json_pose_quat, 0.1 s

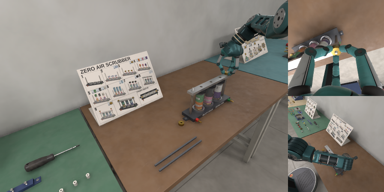R 505 -347 971, 0 0 -100, -80 -60 0, 21, tips 0 -19 152, 17 10 152, -16 9 151. Base. Camera 109 435 1336, 72 -44 -53, -56 -82 -8
{"arm": {"position": [0.505, -0.347, 0.971], "rotation": [0.000, -0.894, 0.448, 0.002], "gripper": 0.021, "thumb": [0.000, -0.019, 0.152], "index": [0.017, 0.010, 0.152], "middle": [-0.016, 0.009, 0.151]}, "base": [0.000, 0.000, 0.000]}

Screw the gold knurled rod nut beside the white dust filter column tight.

{"arm": {"rotation": [0.000, -0.821, 0.571, 0.002], "gripper": 0.006, "thumb": [0.000, 0.004, 0.139], "index": [-0.012, -0.007, 0.132], "middle": [0.011, -0.006, 0.132]}}
